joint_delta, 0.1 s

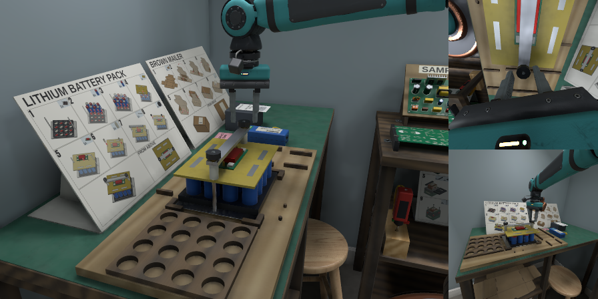R joints 3 -4 104 0 81 63, 609 -32 968, 0 0 -100, 91 41 0, 40. Camera 289 711 1217, 42 -83 -38, -90 -45 -1

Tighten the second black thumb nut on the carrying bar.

R499500508496490502500
